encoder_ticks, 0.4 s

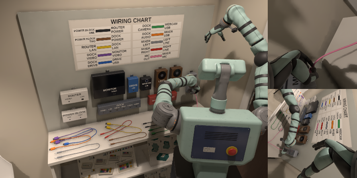R joints 142 43 -69 48 145 -117 -1, 535 -83 606, 44 -29 -85, 27 94 -18, 81, tips 13 -10 103, 18 89 104, 3 90 105. L joints 99 20 -83 50 94 -47 -5, 694 -51 132, 37 18 -91, -42 91 0, 0, tips 15 -31 91, 15 -46 92, 6 -36 62. Torso joints 200. Base. Camera -704 323 921, 87 7 -48, 8 -100 1
3667,2540,1268,2595,3699,711,2035,81,13,-10,103,18,89,104,3,90,105,3171,2280,1108,2618,3117,1513,1996,0,15,-31,91,15,-46,92,6,-36,62,200,0,0,2048

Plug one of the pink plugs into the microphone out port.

3668,2541,1268,2597,3699,712,2036,81,13,-10,103,18,89,104,3,90,105,3172,2281,1108,2621,3116,1513,1998,0,17,-47,80,20,-28,80,6,-36,58,200,0,0,2048
